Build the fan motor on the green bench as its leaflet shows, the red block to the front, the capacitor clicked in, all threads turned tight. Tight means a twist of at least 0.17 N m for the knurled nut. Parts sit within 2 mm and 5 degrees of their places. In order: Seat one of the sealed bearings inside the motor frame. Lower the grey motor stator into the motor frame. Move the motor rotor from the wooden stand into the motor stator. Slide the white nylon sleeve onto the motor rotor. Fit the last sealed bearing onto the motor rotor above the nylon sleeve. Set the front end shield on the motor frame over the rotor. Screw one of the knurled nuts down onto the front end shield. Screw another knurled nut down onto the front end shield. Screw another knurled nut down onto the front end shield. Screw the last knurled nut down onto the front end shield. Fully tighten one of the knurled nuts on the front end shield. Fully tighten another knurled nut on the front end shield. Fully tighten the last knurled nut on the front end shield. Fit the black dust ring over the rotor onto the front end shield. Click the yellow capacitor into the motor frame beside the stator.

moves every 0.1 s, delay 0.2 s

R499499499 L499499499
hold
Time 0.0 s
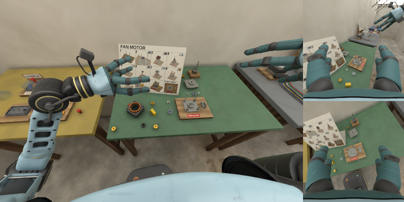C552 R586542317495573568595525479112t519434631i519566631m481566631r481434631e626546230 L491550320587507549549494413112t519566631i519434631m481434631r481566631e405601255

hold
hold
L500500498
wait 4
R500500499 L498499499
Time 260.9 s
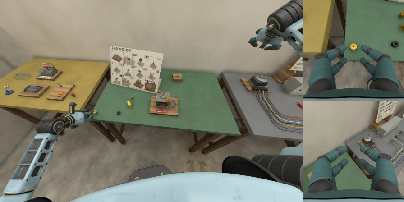C552 R633551377558557558571500430028t518478631i519522631m481522631r481477631e623546277 L403639335507573568599500489032t519524631i519476631m481476631r481525631e402605223

L500511513460500505500e500487580
L500511513459500505500e507483584
L501511512461500505500e514479581
L501512509468500504500e514477567
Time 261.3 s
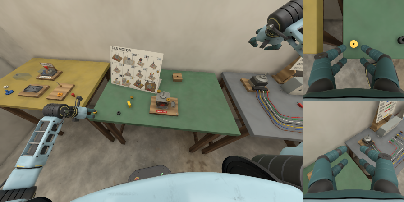C552 R633551377558557558571500430028t518478631i519522631m481522631r481477631e624546277 L404643338505591542599500489032t519524631i519476631m481476631r481525631e401603239

L501514506477500503500e511478549
L500513503486500502500
L499512501
hold
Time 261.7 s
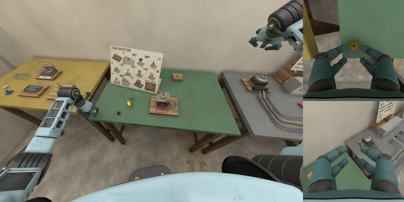C552 R633551377558557558571500430028t518478631i519522631m481522631r481477631e624546276 L404649340501600503599500489032t519524631i519476631m481476631r481525631e405596262

L499504499
hold
hold
hold
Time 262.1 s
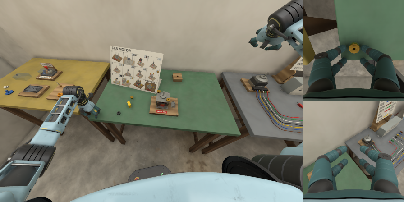C552 R633551377558557558571500430028t518478631i519522631m481522631r481477631e624546276 L404651341500600499599500489032t519524631i519476631m481476631r481525631e406595264

Lt500495500i500505500m500505500r500495500
hold
Lt500495500
Lt500498500i500502500m500502500
Lt500491497i500513496m500513496r500487496
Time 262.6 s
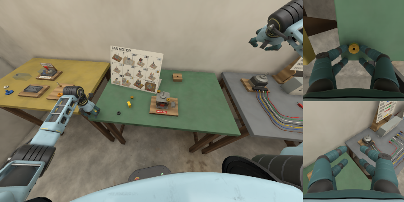C552 R633551377558557558571500430028t518478631i519522631m481522631r481477631e624546276 L404651341500600500599500489025t519520631i519479631m481479631r481521631e406595264

Lt500481492i500529487m500528487r500472487
Lt500474487i500538477m500536478r500463478
R499499498 Lt500478490i500533482m500524486r500476486
Lt500481492i500529485m500515492r500485492
